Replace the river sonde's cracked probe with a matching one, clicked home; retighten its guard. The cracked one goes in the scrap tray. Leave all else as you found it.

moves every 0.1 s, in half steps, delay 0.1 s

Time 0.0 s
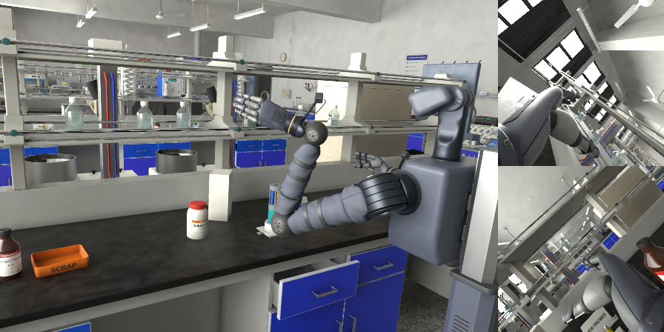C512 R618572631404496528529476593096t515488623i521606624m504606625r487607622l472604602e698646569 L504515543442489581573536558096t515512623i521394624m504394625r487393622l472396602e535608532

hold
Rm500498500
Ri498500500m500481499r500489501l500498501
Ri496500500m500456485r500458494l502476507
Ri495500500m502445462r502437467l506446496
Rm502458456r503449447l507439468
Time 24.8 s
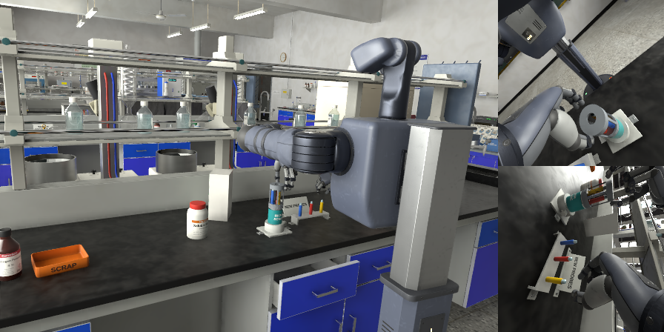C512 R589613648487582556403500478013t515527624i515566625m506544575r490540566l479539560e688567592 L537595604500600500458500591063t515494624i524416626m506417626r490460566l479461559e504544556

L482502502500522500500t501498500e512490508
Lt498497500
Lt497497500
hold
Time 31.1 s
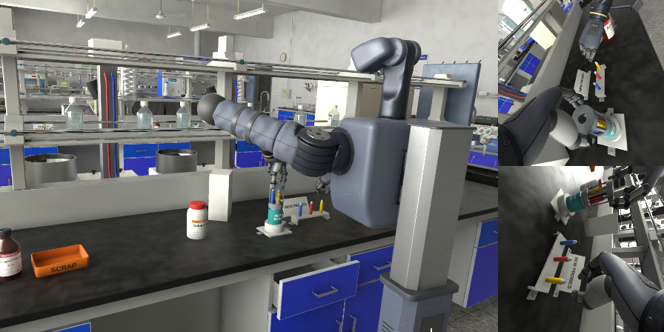C512 R589613648487582556403500478013t515527624i515566625m506544575r490540566l479539560e688567592 L533595604500600500447500415064t515493625i523413626m506414626r490460566l478461559e475520524

L500500500500566500500
L500500500500572500500
L501502498500588500500e520550542
L500502500500600500500
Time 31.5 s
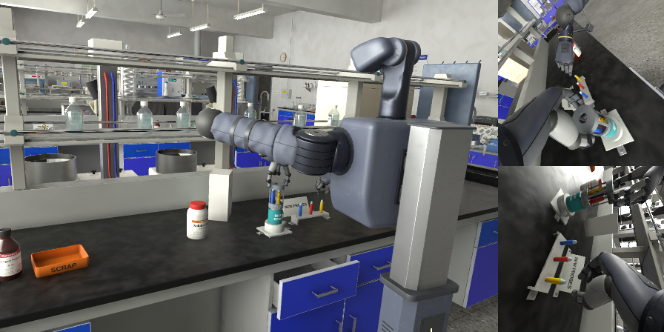C512 R589613648487582556403500478013t515527624i515566625m506544575r490540566l479539560e688567592 L533595605499600500413499450064t515493625i523413626m506414626r490460566l478461559e474532527

L502500501500606500500e552530570
L502500501500608500500
L502500501500610500500e579506577
L501502498499610502500
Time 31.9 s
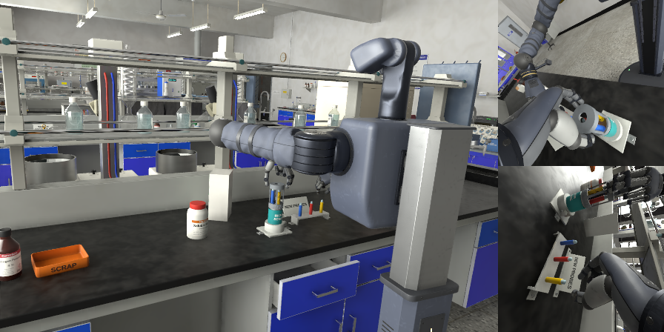C512 R589613648487582556403500478013t515527624i515566625m506544575r490540566l479539560e688567592 L533595605500600500403500524064t515493625i523413626m506414626r490460566l478461559e484539541

L500500500501610503500
L500502500501602503500t500495500i501505500m500505500e579494551
L500500500501578503500t500491500i501510500
L497498501501552503500t500496500i500504500m500505500
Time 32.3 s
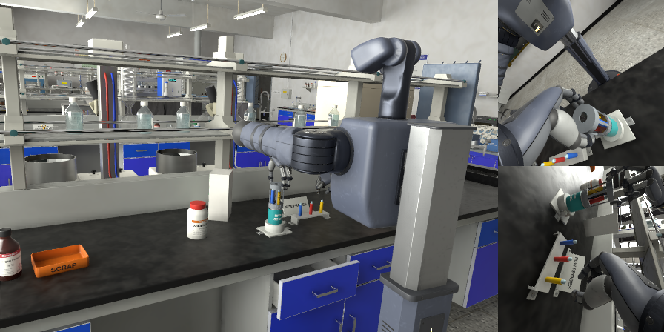C512 R589613648487582556403500478013t515527624i515566625m506544575r490540566l479539560e688567592 L534596605501600500449501586062t515492625i523414626m506415626r490460566l478461559e502540554

Lt500501500m500506500
L498500499501502503500t500489499i499506500m500506499r500500499l501500499
L498500499501492503500t502471494i499516498m500514496r500500497l501499498
L499500502500482500500t504455486i498523495m499521493l501500497
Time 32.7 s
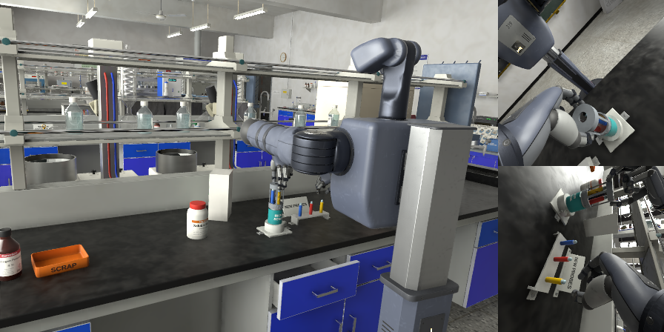C512 R589613648487582556403500478013t515527624i515566625m506544575r490540566l479539560e688567592 L534595605500600500469500595054t515488625i523419626m506420626r490460566l479461559e506539557

L499500502500464500500t505455485i498523495m499521493r500500497l501500497
L498498499500444500500i498525494m499524492r500500497l500500498e462500478
L498498499502418501500t505460488i498523496m500521494r500500497l500500498
L498498499502396501500t504467492i498519497m500517496r500500497l500500498e418500442
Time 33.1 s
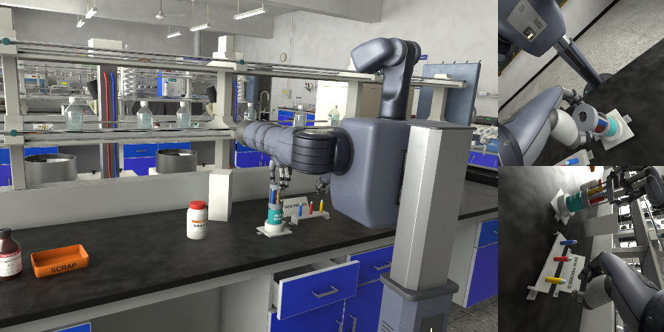C512 R589613648487582556403500478013t515527624i515566625m506544575r490540566l479539560e688567592 L534595605500600500446500584050t514485624i524420625m506421625r490460562l479461556e502540554

L498498499501388498500t503476495i498514498m500513497r500500497l501499498
L498498499501386498500t503482497i499511498m500509498l501499498e415490421
L500498500501386498500t503487498i499508499m500507498r500499497l500499498
L501498498501390498500t502490499i499506499m500506499e437472421
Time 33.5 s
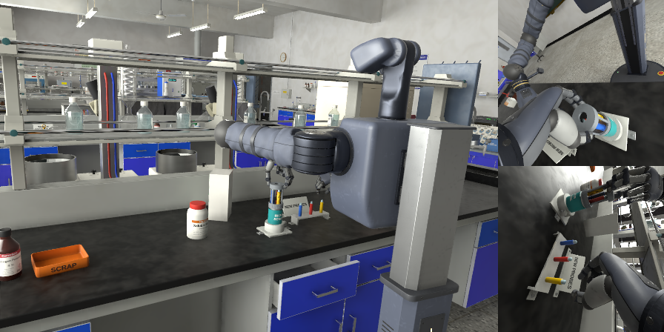C512 R589613648487582556403500478013t515527624i515566625m506544575r490540566l479539560e688567592 L533595605499600500402499520051t514486624i524420626m506421625r490460559l479460553e484539541

L501496498501400498500l500499499
L501496498502408501500t503482498i499509499m500509498r500498499e475436450
L501498498502420501500t504471494i498515498m499514496r499498500l500499500
L503496499501434498500t505461490i498520497m499519495e503430481
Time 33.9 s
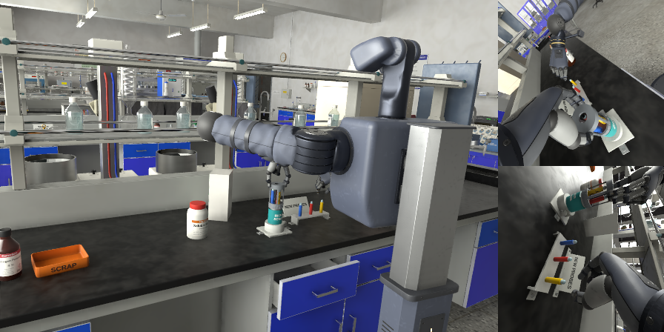C512 R589613648487582556403500478013t515527624i515566625m506544575r490540566l479539560e688567592 L533595605499600499415499448052t514488624i524421625m507421625r490459557l479459552e474531527

L503496499501442498500r500499500
L503496499500446500500t505463490i498518496m500517495r500499499l500500499
L504496498499446502500t504467492i499516497m500514496e518452502
L504498498499444502500t504473495i499513498m500512497e505490503
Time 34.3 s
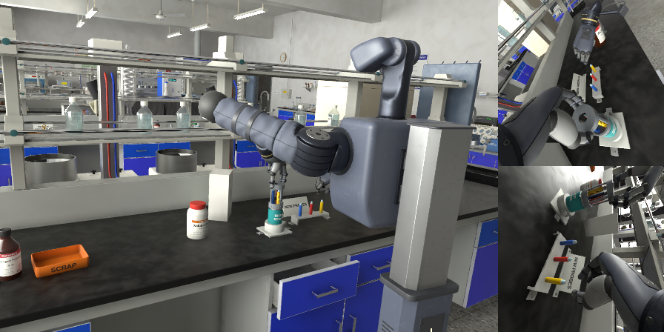C512 R589613648487582556403500478013t515527624i515566625m506544575r490540566l479539560e688567592 L533595605500600500446500416050t514487624i524422626m506422625r490457557l478458552e477516525

L504496498502442501500t504478497i499510499m500509498
L503496499502442501500t505483498i499508499m500507499
L504496500500432500500t504487499i499506499m500506499
L504496500500416500500t504489499m500505499
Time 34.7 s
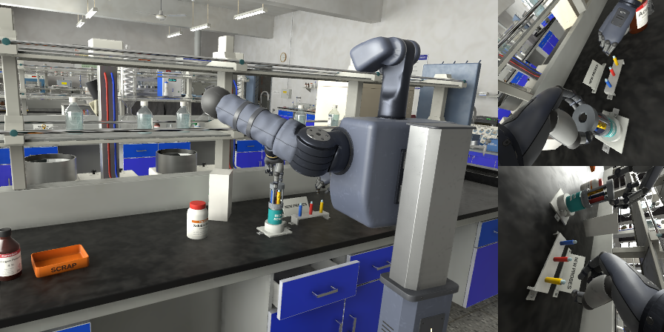C512 R588613648487582556403500478013t515527624i515566625m506544575r490540566l479539560e688566592 L533595605500600500485500401051t514487625i524421626m506421626r490457556l478459551e478515527

L504496500501404503500t504483498i499508499m500508498
L504496500501394503500t504475495i499512498m500511497e564490570
L504496500499388502500t505465492i499517497m500516496
L505494503499386502500t505465491e577502572
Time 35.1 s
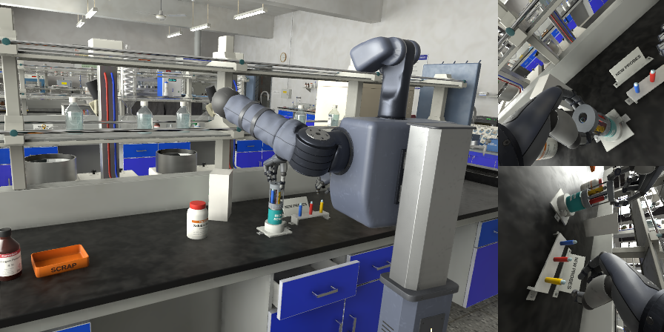C512 R588613648488582556403501478013t515527624i515566625m506544575r490540566l479539560e688566592 L533595604501600500551500414051t515487624i523421625m506422625r490457556l478459551e487515537

L505494503499388502500t505466492
L503494502499388502500t506469493i498515497m500515496e571518556
L503494502499396502500t507472495i498514498m500513497
L502494504499422502500t506477496i498511498m500511497
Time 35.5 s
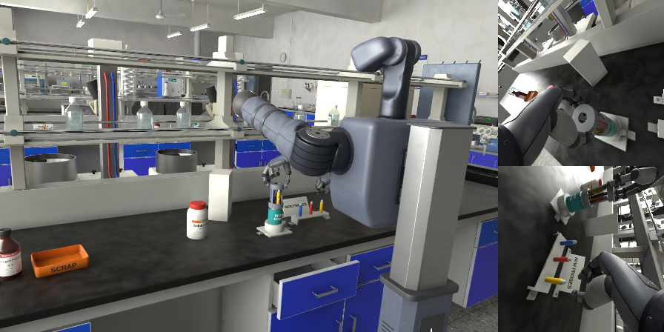C512 R589613648487582556403500478013t515527624i515566625m506544575r490540566l479539560e688567592 L533595604501600500598499480050t513487624i524421625m506422626r490457556l478459551e502517550

L502494504500450500500t505482497i499509499m500509498
L502494504500476500500t505484498i499508499m501508498
Li500509499
Lt505479497i499512499m500511498
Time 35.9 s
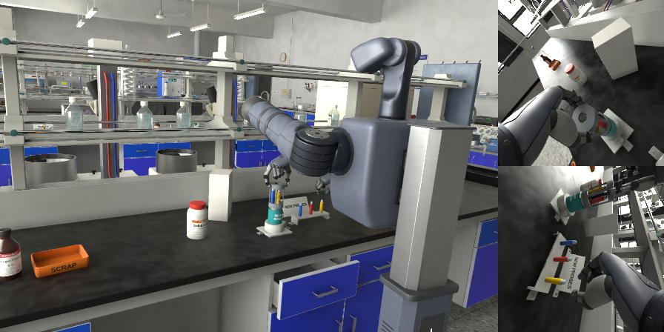C512 R589613648487582556403500478013t515527624i515566625m506544575r490540566l479539560e688567592 L533595604500600500598500521051t514487624i523420625m506421626r490457556l478459551e507521554

Lt506473495i499515498m500514497
Lt503483498i499509499m500508498
Lt500498500i500501500m500501500
L502496504500502500500t500502500i500499500m500499500
L502496504500504500500t500503500i500497500m500497500
L502496501500510500500t501504500i500497500m501497500
L502498501500520500500t501505500i500495500m501495500r500501501l500501501
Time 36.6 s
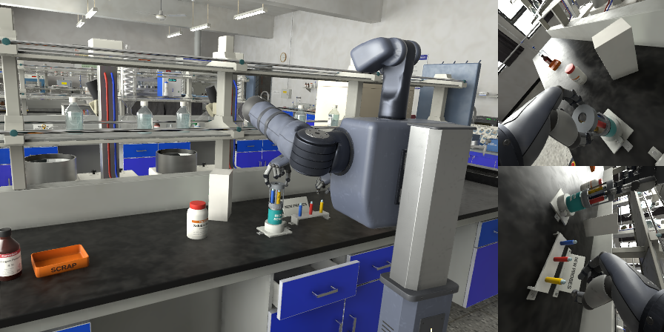C512 R589613648487582556403500478013t515527624i515566625m506544575r490540566l479539560e688567592 L533594605500600500598500520055t514489624i523418626m505418626r490457556l478459551e507521555

L500500500500532500500r500500503
L498500499500552500500t500501500i500498500m500498499r500501504l501502505e479478481
L499500497500572500500r500503505l501501504
L499500497500588500500t500499500r500502506
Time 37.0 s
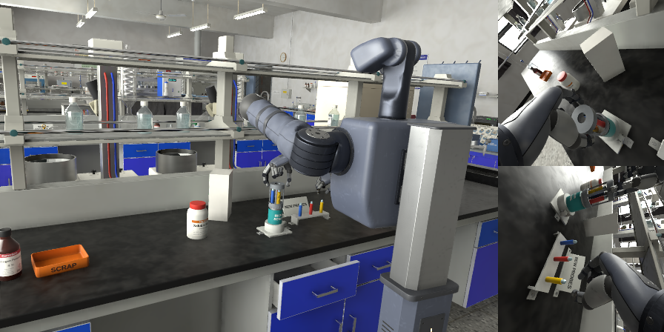C512 R589613648487582556403500478013t515527624i515566625m506544575r490540566l479539560e688567592 L534594605500600500600500496064t515493625i523414626m506414626r490457559l478460553e504518552

L499502497500598500500l500500504e442484453
L498500499500600500500
L500500500500600500500r500500502l501501503e435494439
L500500500500600500500l501500501
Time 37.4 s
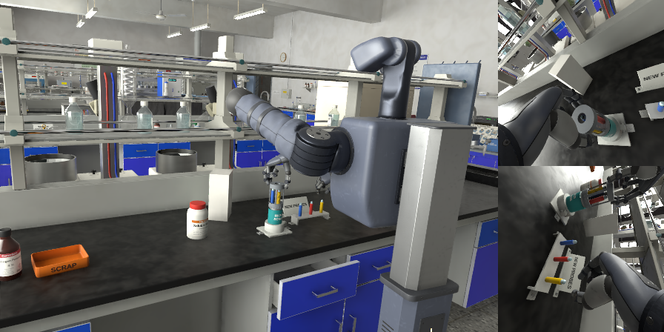C512 R589613648487582556403500478013t515527624i515566625m506544575r490540566l479539560e688566592 L533595605500600500574500432063t515492625i523414626m506414625r490459565l478461558e493515543

L500502500500600500500l501500501e440506435
L498502499501598498500
L497500501501590498500t500496500i500504500m500505500
L497500501501570498500i500509500e479500470
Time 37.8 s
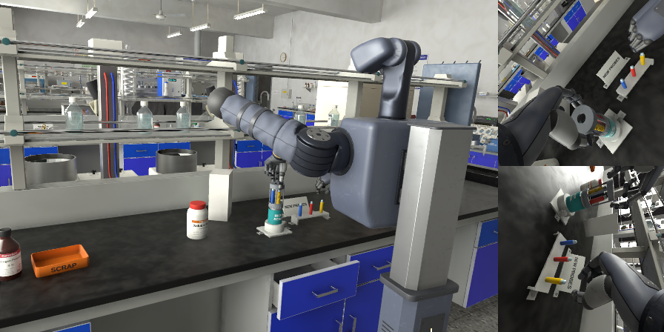C512 R589613648487582556403500478013t515527624i515566625m506544575r490540566l479539560e688567592 L534595605499600500508500400063t515492625i523414626m506414625r490460566l479461559e480516530

L499500502501548498500t500496500m500505500
Lt500496500i500504500m500505500
L500500500500502500500t500497500i500501500m500501500
L500500500500490500500t501479497i500509498m500509498r500500498l500500499
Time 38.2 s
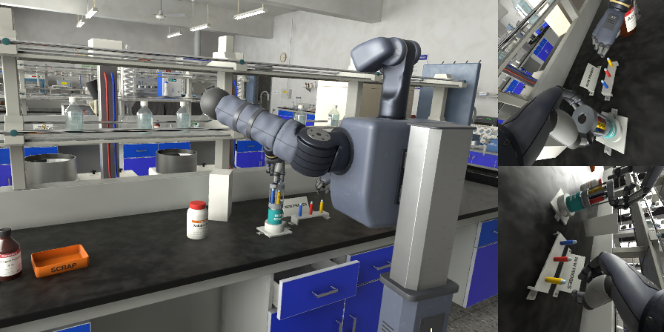C512 R589613648487582556403500478013t515527624i515566625m506544575r490540566l479539560e688567592 L534595605500600501471501404054t515490625i523420626m506420625r490460566l479461559e477516525

L500500500498482499500t503462490i499518496m500516495r500500497l500500497
L500500500498466499500t505454485i498523495m499521493
L502498501499444502500t505456486r500500497l501500497
L502498501499418502500i497524495m499522494r500500497l501499498e522516540
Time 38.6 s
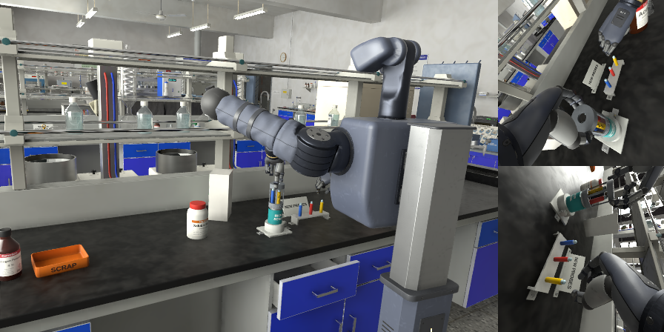C512 R589613648487582556403500478013t515527624i515566625m506544575r490540566l479539560e688567592 L533595604500600500485500401050t514486624i524421625m506421625r490460563l479461557e478516526

L501498503500398500500t505462489i498521496m500519495l501499498
L499496502502390501500t504470493i498517497m500515496r500500497l500500498e558502569
L500496500502388501500t504478496i499513498m500511498l500500498
L502496501499388502500t503484498i499509499m500508499r500499497l500500498e574502570
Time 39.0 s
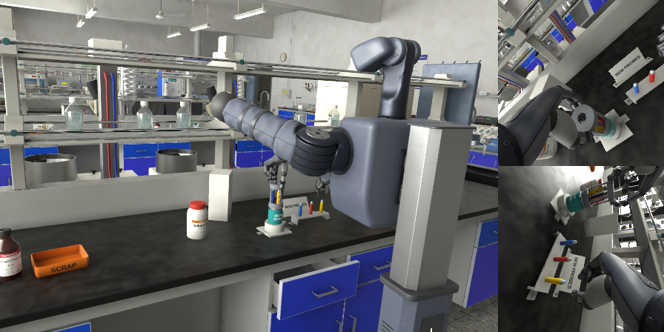C512 R589613648487582556403500478013t515527624i515566625m506544575r490540566l479539560e688567592 L533595605501600500551500414050t514487624i524421625m506421625r490460560l479460554e485518537

L502496501497390501500t503488499i499507499m501506499r500499497l500499498e577500564
L502496501500390500500t503491499i499506499m501505499e576502556
L503494499500398500500t503487499i499507500m500506499r500499499l500499499
L503494499499420502500t504479497i499511499m500510498r499498500
